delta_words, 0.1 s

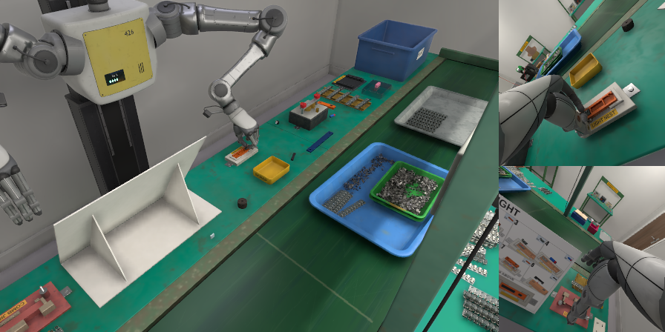R -473 502 523, 0 100 0, 76 0 -65, 104, tips 9 -10 133, 25 112 135, 7 113 135, -11 113 131. L -4 766 1077, 12 99 9, -79 4 61, 0, tips 18 -40 122, 19 -61 123, 7 -47 75, -11 -44 66. Base. Camera 1552, 0 62 78, 100 0 0

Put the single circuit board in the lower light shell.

R right 0 tipaway 0 L down 1 tipaway 0 open 1t500501500i500499500m500500500r500500500 B500500500
